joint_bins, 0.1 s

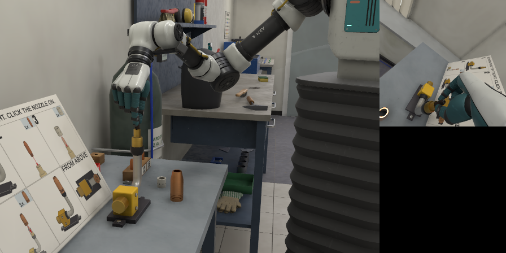R joints 16 42 105 55 -81 -14, 487 -379 1036, 0 -1 -100, 90 44 -1, 0, tips 16 36 124, 16 58 125, 7 44 64, -10 41 57, -22 41 52. Torso joints 462. Base. Camera 1182 363 1256, -75 -62 -23, -64 77 2

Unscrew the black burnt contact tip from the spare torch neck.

142 124 111 142 109 90 0 128 128 128 128 128 128 128 128 128 128 128 128 128 128 128 128 128 128 128
